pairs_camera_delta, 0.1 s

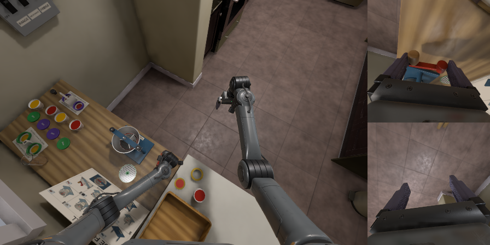R 239 -87 831, 0 36 93, -100 -4 2, 94. L -144 247 969, -36 23 91, -32 88 -35, 90. Base. Camera 1058, 0 -36 -93

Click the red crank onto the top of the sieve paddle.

R: position x=+0 y=+0 z=+0 | L: position x=+0 y=+0 z=+0 rotation rx=-0.1 ry=+0.1 rz=-0.2 grip=-10 | base forward=+0 left=+0 turn_left=+0.0
